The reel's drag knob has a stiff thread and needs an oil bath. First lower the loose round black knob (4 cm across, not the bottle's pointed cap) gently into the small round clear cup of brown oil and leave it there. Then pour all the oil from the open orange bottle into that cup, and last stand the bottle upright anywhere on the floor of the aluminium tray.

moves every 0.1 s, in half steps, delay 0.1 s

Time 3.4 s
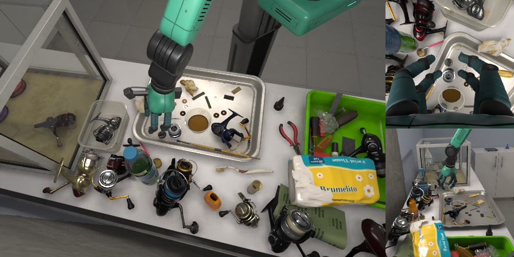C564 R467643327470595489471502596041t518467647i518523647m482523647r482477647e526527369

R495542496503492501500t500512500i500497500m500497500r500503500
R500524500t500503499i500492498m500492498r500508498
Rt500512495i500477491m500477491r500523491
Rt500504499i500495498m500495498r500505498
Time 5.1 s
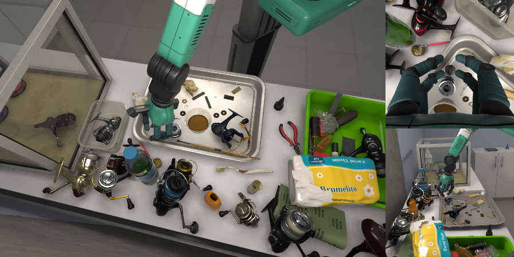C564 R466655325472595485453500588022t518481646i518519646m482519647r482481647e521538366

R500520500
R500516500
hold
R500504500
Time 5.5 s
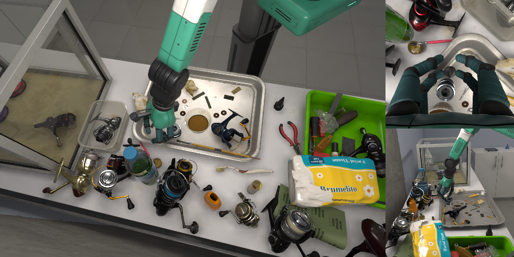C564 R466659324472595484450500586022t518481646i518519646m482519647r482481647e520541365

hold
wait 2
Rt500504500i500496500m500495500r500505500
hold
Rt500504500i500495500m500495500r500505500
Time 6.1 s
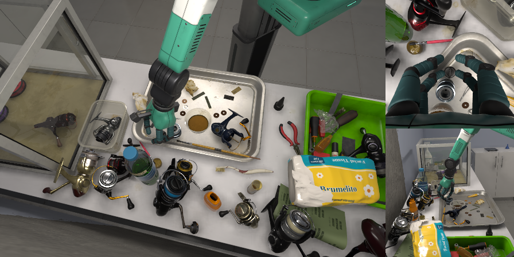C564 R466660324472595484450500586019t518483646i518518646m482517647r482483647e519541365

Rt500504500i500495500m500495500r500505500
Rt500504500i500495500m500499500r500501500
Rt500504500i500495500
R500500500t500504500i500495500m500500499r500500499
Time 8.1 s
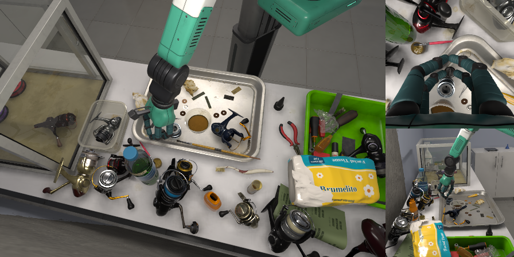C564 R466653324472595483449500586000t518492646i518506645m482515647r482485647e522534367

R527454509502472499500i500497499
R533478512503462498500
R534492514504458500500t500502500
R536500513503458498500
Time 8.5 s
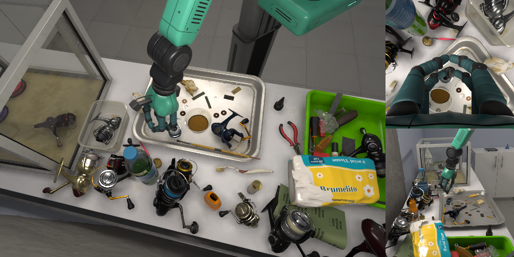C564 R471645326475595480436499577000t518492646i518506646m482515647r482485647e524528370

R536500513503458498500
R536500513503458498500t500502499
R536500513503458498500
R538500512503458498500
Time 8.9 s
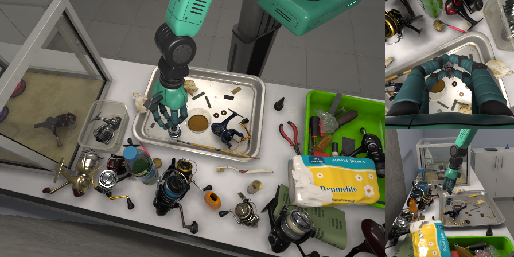C564 R478644328482596476417498556000t518493646i518506646m482515647r482485647e525525372

R536500513503458498500
R536500513504458500500
R536500513504456500500
R536500513503456498500
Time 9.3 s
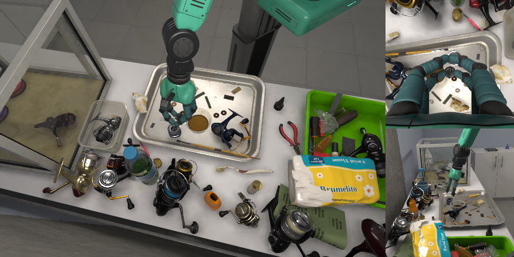C564 R485644331490596475405498531000t518493646i518506646m482515647r482485647e526522374

R536500513503458498500
R536500513503458498500
R538500512503458498500
R536502513503458498500
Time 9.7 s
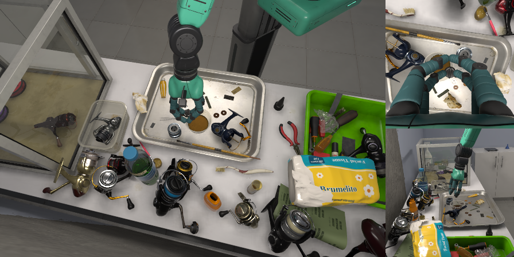C564 R493644333498597475400498502000t518493646i518506646m482515647r482485647e527520375

R535506511503460498500
R526518508503470498500
R515532505502484499500
R507530503500494500500
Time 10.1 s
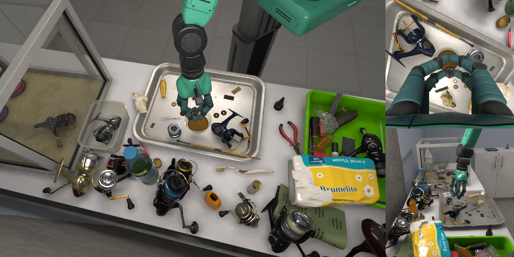C564 R499646335505597478403500477000t518493646i518506646m482515647r482485647e527520374

R503518501500496500500
hold
R500502500
hold
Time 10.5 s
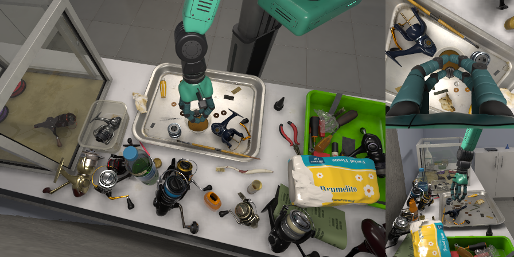C564 R500650336506597478404500473000t518493646i518506646m482515647r482485647e526523373

hold
hold
R502514496
R503526493
R503530493
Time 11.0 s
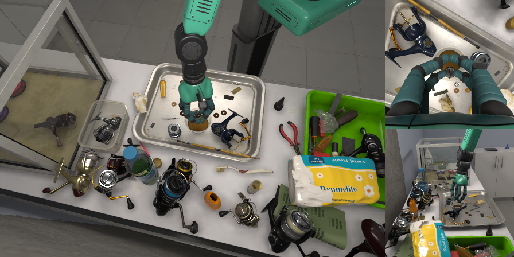C564 R501651336506597478404500473000t518493646i518506646m482515647r482485647e525524373

R500524496
R502520499
R500516500
R500514500
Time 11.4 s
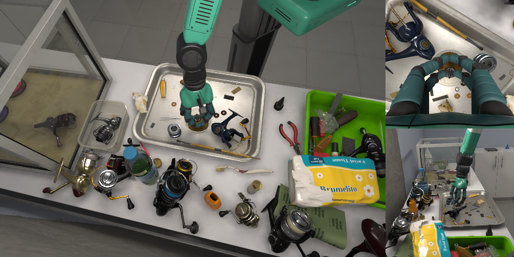C564 R501656335506597478404500473000t518493646i518506646m482515647r482485647e524528371

R500512500
R500508500
hold
hold
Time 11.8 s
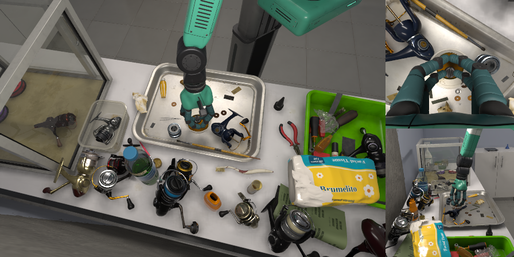C564 R501658335506597478404500473000t518493646i518506646m482515647r482485647e523529370

R500500500
Rt500499500i500500499m500497499r500503499
Rt500493500i500507500m500501499r500499499
Rt500490501i500512501m500503500r500497500
Rt500491501m500504500r500496500
Ri500508501
Rm500502500r500498500
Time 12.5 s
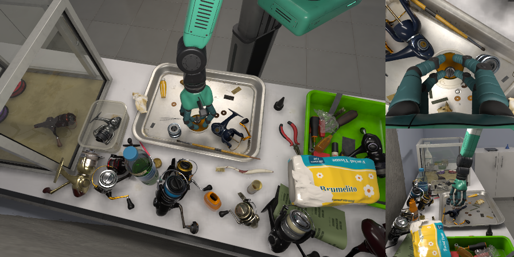C564 R501658335506597478404500473015t518484647i518515646m482517646r482483646e523529370

Rt500499500
hold
hold
R500474500t500488500i500512500m500511500r500489500
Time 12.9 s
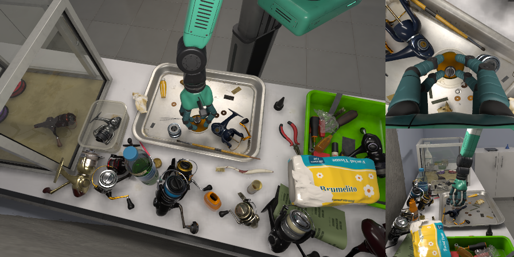C564 R501658335506597478404500473021t518482647i518518647m482519646r482481646e523529370

R500448500498502501500t500484500i500516500m500516500r500484500
R503420493494512506500m500514500r500486500
R509410480488526512500
R518410456485540521500
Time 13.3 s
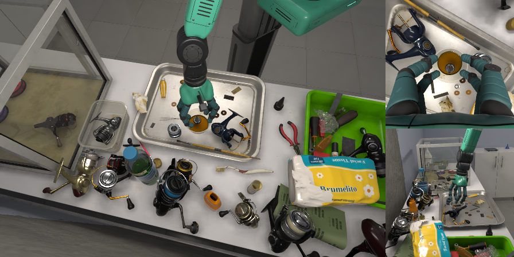C564 R501650334504597477403498476047t518468647i518531647m482531647r482469647e527523372

R526422442486546527500
R521446450490536522500
R512470469494522513500
R503486486495514508500
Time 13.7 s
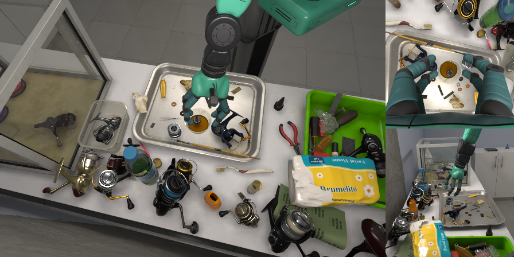C564 R504634324481593470402481504053t518466647i518534647m482534646r482466647e542510372

R503488489497512507500
R507488484497512507500
R506488482494510506500
R507488484494510506500
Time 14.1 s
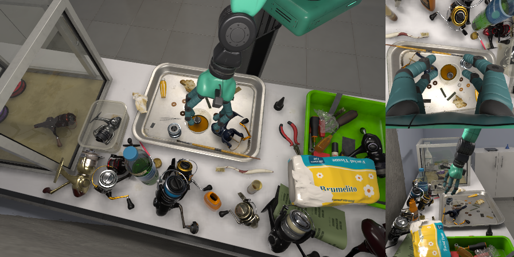C564 R505632322475592469403478512053t518466647i518534647m482534646r482466647e545509371

R506488487494510506500
R506488487493512507500
R505486485494514509500
R512476469486526516500
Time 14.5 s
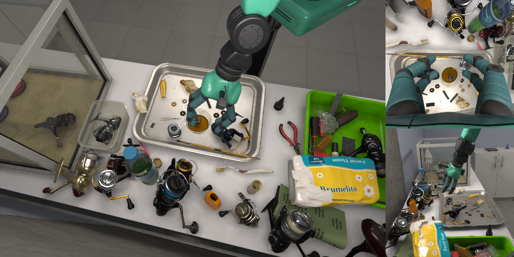C564 R506629319469590468405475520053t518466647i518534647m482534646r482466647e548508370

R520464448479542522500
R525460430473552528500
R527464425474556530500
R527476425476558529500
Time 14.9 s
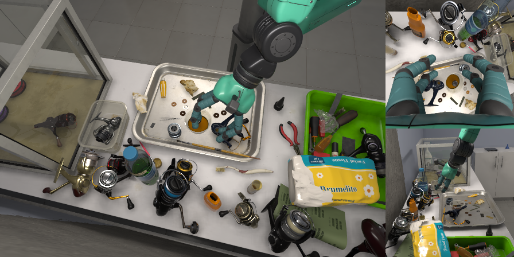C564 R508623310450580468418467546053t518466647i518534647m482534646r482466647e557507365

R528486424476560526500
R528500424477562524500
R527512425478562518500
R523522430477564512500
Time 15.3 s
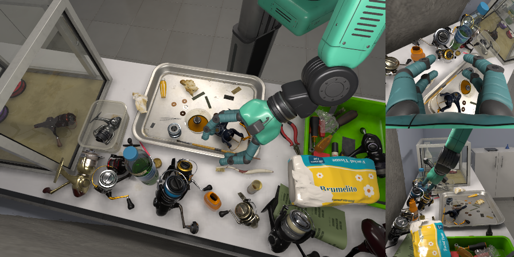C564 R513619294424563484454466582053t518466647i518534647m482534646r482466647e572521346

R522528433476562507500
R520534434473562502500
R520536434469562495500
R517536436469556488500
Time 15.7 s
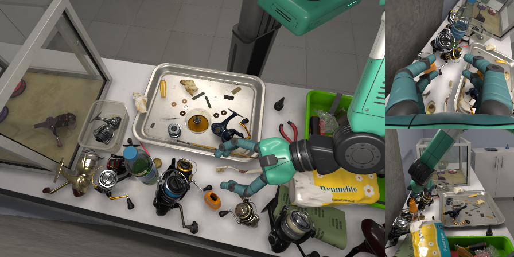C564 R518625282420560508494480598053t518466647i518534647m482534646r482466647e576542334

R516532438470550481500
R513526448473536479500
R508520460479524480500
R503512475487514487500
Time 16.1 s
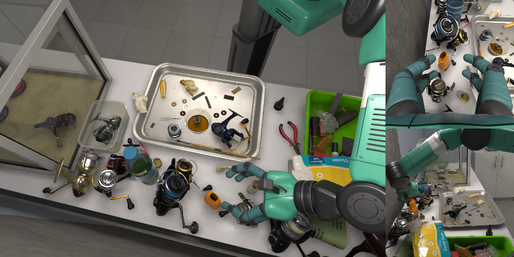C564 R521631272431570519522496597053t518466647i518534647m482534646r482466647e574557329

R502506485493508493500
hold
hold
hold
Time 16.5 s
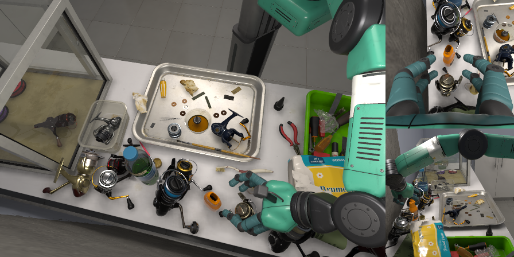C564 R522633269437576519529500596053t518466647i518534647m482534646r482466647e573563328

hold
hold
R487520501
R474540504
R463554509
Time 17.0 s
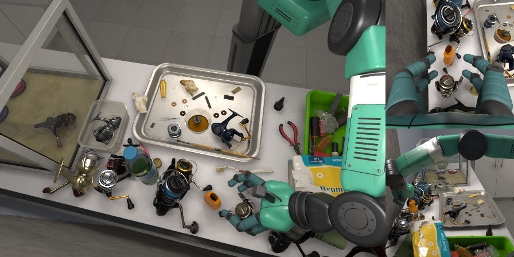C564 R520635269437575519529500596053t518466647i518534647m482534646r482466647e572564328

R461554510
R464548510
R472544508
R475534506
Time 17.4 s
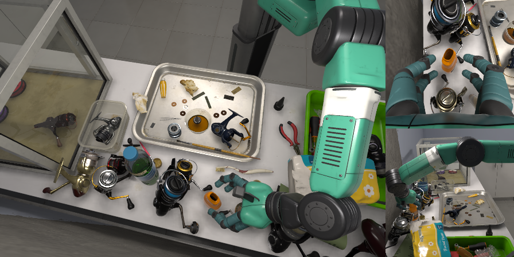C564 R513646271437575519529500596053t518466647i518534647m482534646r482466647e567572328

R480528505
R488516503
hold
hold
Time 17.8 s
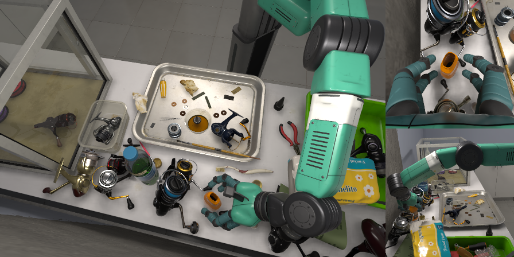C564 R510650271437575519529500596053t518466647i518534647m482534646r482466647e566575328

hold
Rt500505500i500495500m500495500r500505500
hold
Rt500505500i500495500r500505500
Rt500506500i500495500m500495500r500505500
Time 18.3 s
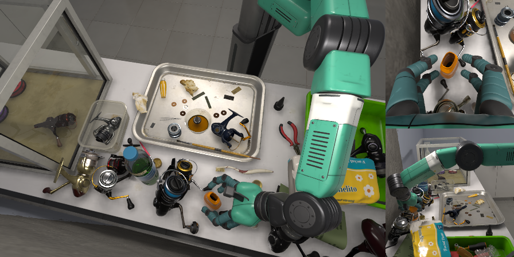C564 R510650271437575519529500596044t518470647i518530647m482530646r482470647e566575328

Rt500506500i500495500m500495500r500505500
Rt500506500i500495500m500495500r500505500
Rt500506500i500495500m500495500r500505500
Rt500506500i500495500m500495500r500505500
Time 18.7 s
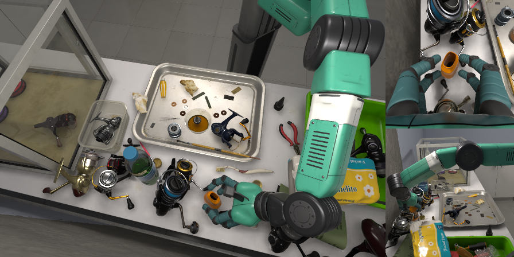C564 R510650271437575519529500596033t518477647i518525647m482526646r482474647e566575328

Rt500506500i500495500m500495500r500505500
Rt500506500i500495500m500495500r500505500
Rt500506500i500500499m500495500r500500499
Rt500506500i500501500m500501500r500500499
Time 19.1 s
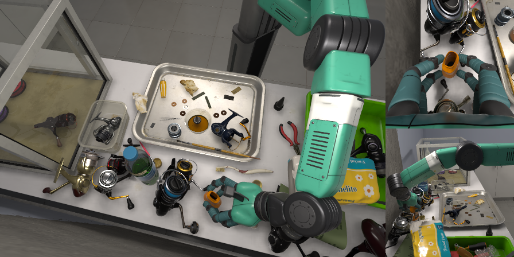C564 R510650271437575519529500596021t518485647i518522647m482521647r482477647e566575328

Rt500506500m500501500
Rt500501500i500499500m500498500
Rt500507496i500485495m500483494r500513496
Rt500514492i500473489m500472488r500524491
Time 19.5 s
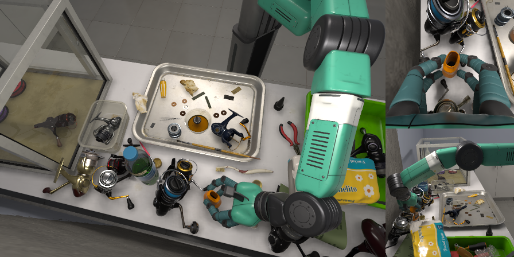C564 R510650271437575519529500596019t518488647i518523647m482521647r482477646e566575328

Rt500516492i500475490m500474489r500524491
Ri500478491m500476490r500524491
Ri500478491r500525491
Rt500516492i500477490m500475489r500525490
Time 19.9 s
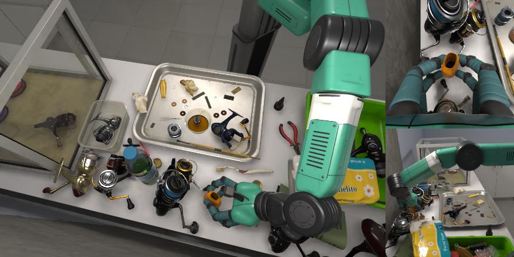C564 R510650271437575519529500596015t519489646i518519646m482518646r482478646e566575328

Ri500476490r500526490
Rm500474488r500526489
R500490500t500517492i500475489m500473488r500527489
R500476500i500474488m500472487r500528488
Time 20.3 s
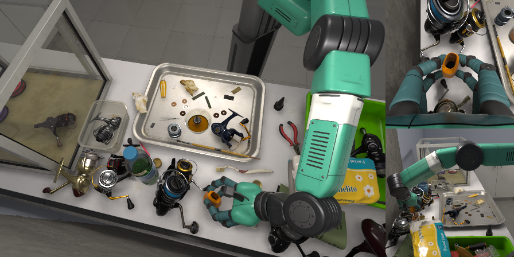C564 R510650271437575519529500596015t519489646i518520646m482518646r482478646e566575328

R499452498498498504500t499517491
R496430498493496511500t499518491i500473488m500471486r500529487
R495414499485494521500i500472488
R492408502476490526500i500472487m500470485r500530486
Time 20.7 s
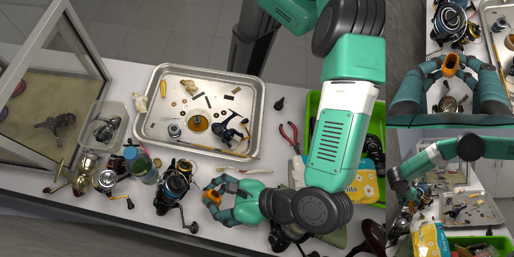C564 R509637271432572514526507596014t519489646i518519646m482518646r482479646e567561329

R491418515472486524500t500519490i500471486m500469484r500531486
R490440534472482515500
R493462554473482505500t500520490i500470486m500468484
R498482569472482489500
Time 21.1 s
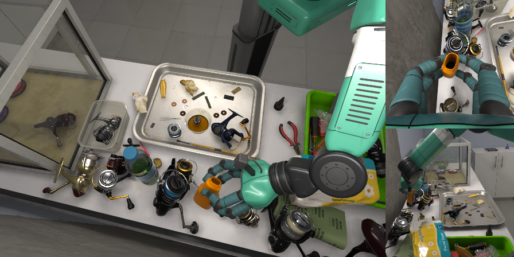C564 R507625274423564495515525596014t519490646i518519646m482518646r482479646e569542335

R502498583470486474500
R504508587469492460500
R504512580470498455500
R504512572474504453500
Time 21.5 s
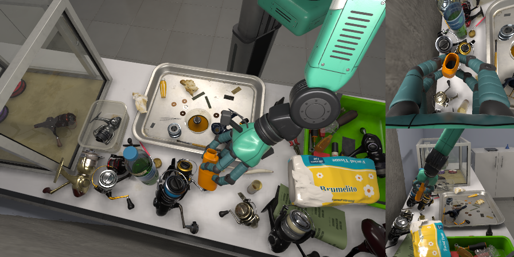C564 R508625289437573475514542590014t519490646i518519646m482518646r482479646e564522348

R504512568477508451500
R503512566481512450500
R500514566483514449500
R497518568486518450500
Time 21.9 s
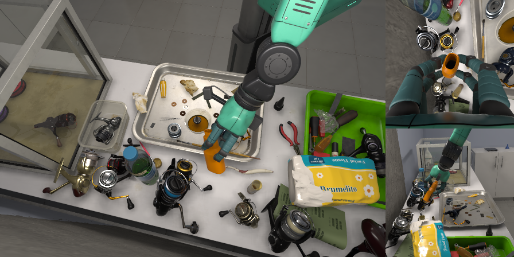C564 R510628303464587465536547580014t519490646i518520646m482518646r482479646e553511362

R495522569489518451500
R493526570490520452500
R493528572492522453500
R493526565497520460500
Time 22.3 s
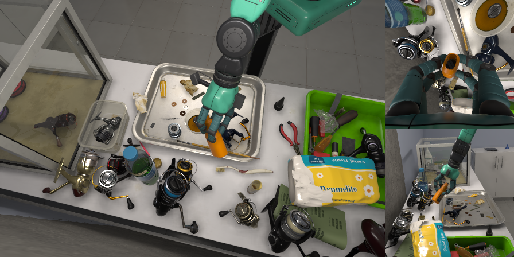C564 R509632316488592462561538570014t519490646i518520646m482518646r482479646e543510371

R494522555502516468500
R498516534503510482500
R497508518502506492500
R500504507501502497500
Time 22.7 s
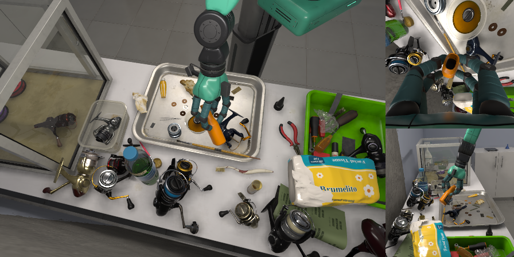C564 R509635324498593463571527565014t519490646i518520646m482518646r482479646e537512374

R499500503
Rt499519490r501532485
hold
hold
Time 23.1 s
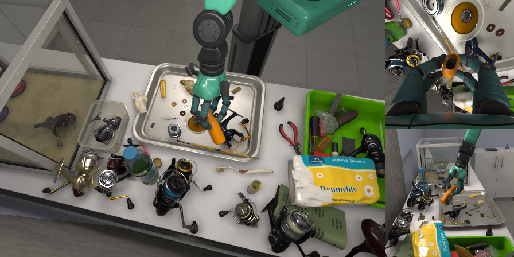C564 R509636324499593463571527565014t519490646i518520646m482518646r482479646e537512374

R500508500489498493500
R498518501478496487500
R495524503468496482500
R495524503465496481500
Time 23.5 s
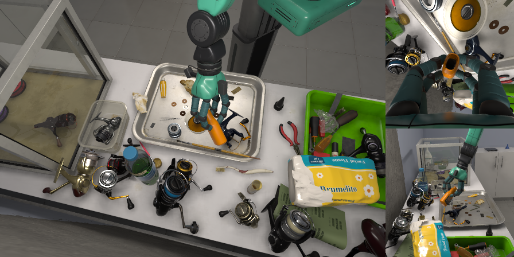C564 R509638324505589455572529564014t518490646i518520646m482518646r482479646e534514375

R495526503462496481500
R493526504462496481500
R491526505461496479500
R493522507465496481500
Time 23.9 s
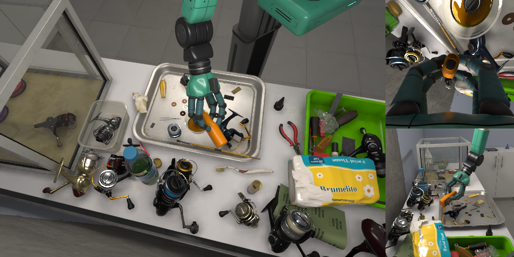C564 R508642324517574435574534558014t518490646i518520646m482518646r482479646e521523379

R497516507471496483500
R497508507478498487500t500520489r500531486
R499504505482500490500
R499502505485500491500
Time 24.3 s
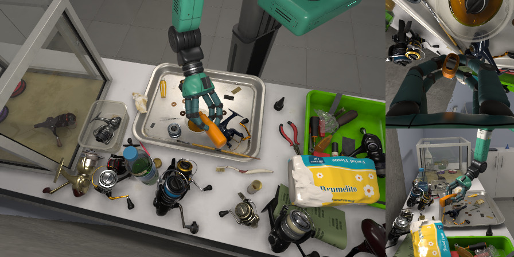C564 R507644325525559423577536553014t519490645i518520646m482518646r482479646e511534383

R498502504485500491500
R498502504486500492500
R498500504486500492500
R498500504487500489500
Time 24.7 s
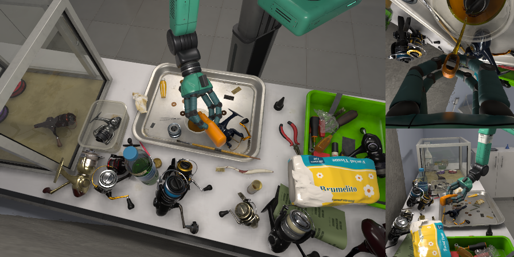C564 R507645326528549418579537549014t519490645i518520646m482518646r482479646e507540385

R496500505487500489500
R497502507486500492500
R497502507486500492500
R498502504486500492500
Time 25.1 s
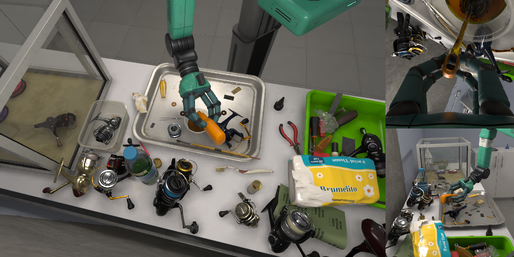C564 R507644327531539413581536545014t519490645i518520646m482518646r482479646e503547388

R496502505485500491500
R496500505484500489500
R496498505483500487500
R497496507481500488500
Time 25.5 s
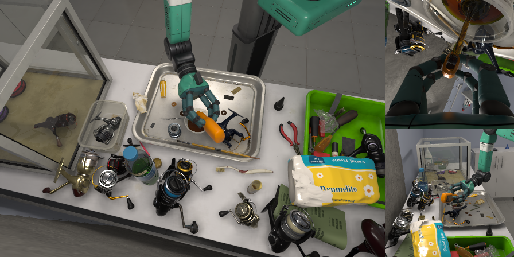C564 R506644327533529410584535542014t519490645i518520646m482518646r482479646e501551389

R497496507481500488500
R495496508480500486500
R495496508481500488500
R497496507482500490500
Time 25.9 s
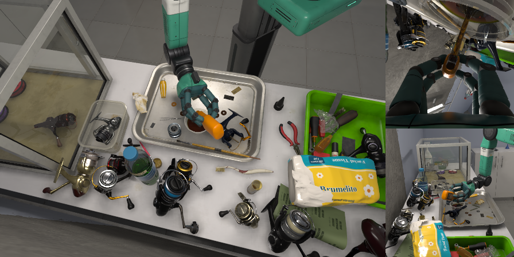C564 R505643329535514407586533538014t519490645i518520646m482518646r482479646e498559391

R498498504489500493500
hold
hold
hold
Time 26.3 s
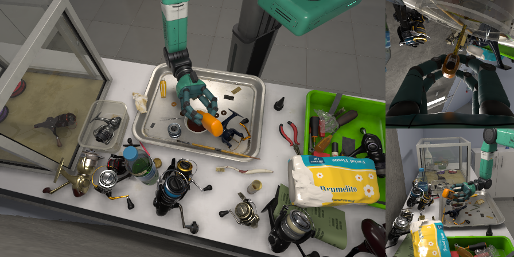C564 R505642329536507407588532536014t519490645i518520646m482518646r482479646e496564392

hold
hold
hold
hold
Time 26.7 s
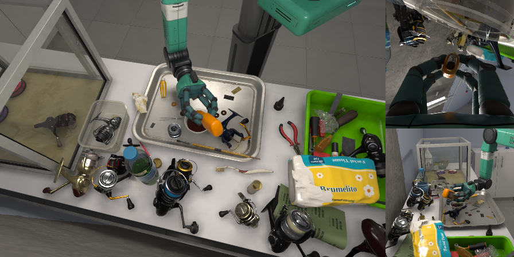C564 R505642329536507407588532536014t519490645i518520646m482518646r482479646e496564392

hold
hold
hold
hold
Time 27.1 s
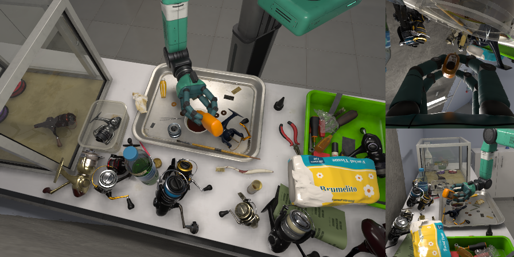C564 R505642329536507407588532536014t519490645i518520646m482518646r482479646e496564392

hold
hold
hold
hold
